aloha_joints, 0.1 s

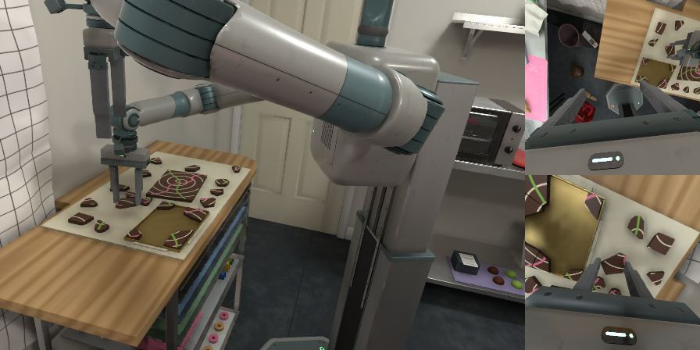R joints 63 38 -74 93 69 -89 -29, 633 -235 62, 1 0 -100, 99 -16 1, 56. L joints 109 28 -88 97 108 -98 71, 586 105 412, 0 0 -100, 0 -100 0, 128. Torso joints 803. Base. Camera 421 842 634, -17 -90 -40, -99 14 10
[1.901, 0.483, -1.541, 1.699, 1.885, -1.712, 1.244, 1.00, 1.105, 0.668, -1.290, 1.622, 1.199, -1.561, -0.509, 0.44, 0.803, 0.000, 0.000, 0.000]

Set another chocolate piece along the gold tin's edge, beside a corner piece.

[1.900, 0.483, -1.541, 1.699, 1.883, -1.711, 1.244, 1.00, 1.048, 0.709, -1.282, 1.845, 1.175, -1.607, -0.104, 0.41, 0.803, 0.000, 0.000, 0.000]
